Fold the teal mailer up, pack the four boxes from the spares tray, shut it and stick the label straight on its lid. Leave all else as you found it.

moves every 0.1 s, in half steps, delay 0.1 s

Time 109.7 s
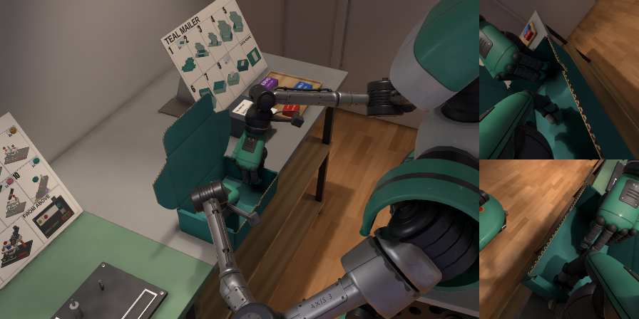C540 R510715485512596523455527415004t515537623i523556623m505556623r490543557l479542552e592674513 L487721453478597513459503409061t512492624i522416625m506415625r490460564l479461558e510675347

R498496501482500509500
R499494503479500511500
R499494503477500512500
R499492503475500513500t505533482i497487494m500487493
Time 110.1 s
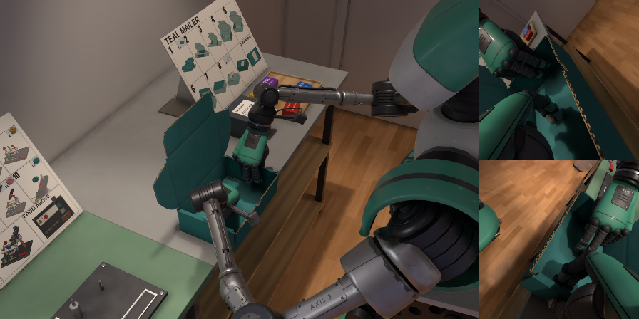C540 R510715486507599513453515413004t515538623i524557625m505557624r490543556l478542551e596675514 L487721453478597513459503409061t512492624i522416625m506415625r490460564l479461558e510675347

R499490503475500513500
R497488504474500515500
R497488504478500514500
R497490504486500507500
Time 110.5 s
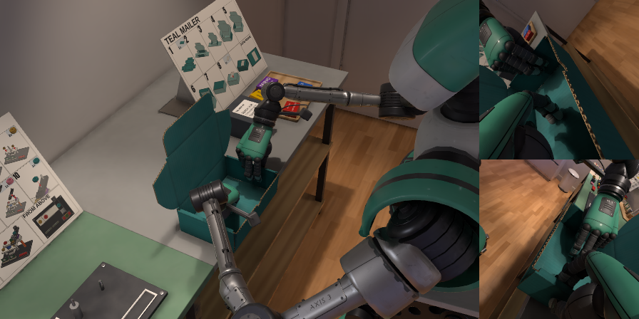C540 R510714486498600496453496412003t515538623i522557624m505557624r490543556l478542551e602677514 L487721453478597513459503409061t513492624i522416625m506415625r490460564l479461558e510675347

R496494502
hold
hold
R497500499504502496500t504530485i499489495m500489494r500500499
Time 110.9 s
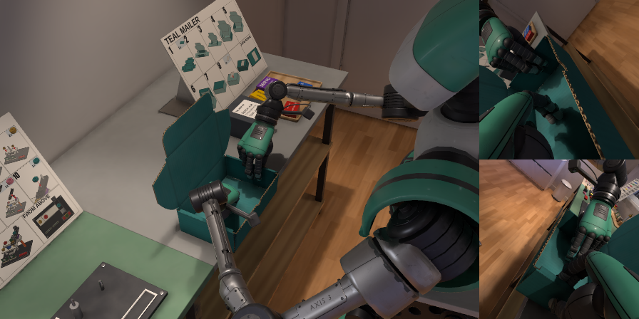C540 R510714486494599491454489412003t515538623i522557624m505557624r490544557l478542551e603678514 L487721453479597513459503409061t513492624i522416625m506415625r490460564l479461558e510675347

R497506499512502492500t503523490i499493497m501492496
R497510499512502492500t502519492i500495498m501494497
R497514499508500494500t501515494i499496498m501496497
R497518499504500496500t501513495i500497499m500496498
